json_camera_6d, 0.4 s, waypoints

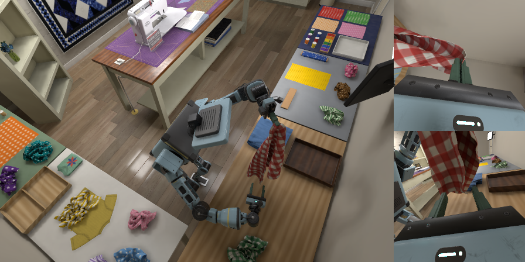R 384 349 1392, 28 -79 54, 96 19 -23, 58. L 379 -30 1044, 28 83 -48, -14 -46 -88, 2. Base. Camera 1576, -8 -56 -82
{"right": {"position": [0.384, 0.349, 1.392], "rotation": [-0.078, -0.584, -0.808, 0.956, 0.187, -0.227], "gripper": 0.058}, "left": {"position": [0.379, -0.030, 1.044], "rotation": [0.951, -0.309, 0.014, -0.136, -0.457, -0.879], "gripper": 0.002}, "base": [0.000, 0.000, 0.000]}

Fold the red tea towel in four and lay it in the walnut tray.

{"right": {"position": [0.398, 0.327, 1.406], "rotation": [-0.082, -0.566, -0.820, 0.969, 0.148, -0.199], "gripper": 0.058}, "left": {"position": [0.379, -0.030, 1.044], "rotation": [0.951, -0.309, 0.015, -0.135, -0.458, -0.879], "gripper": 0.002}, "base": [0.000, 0.000, 0.000]}
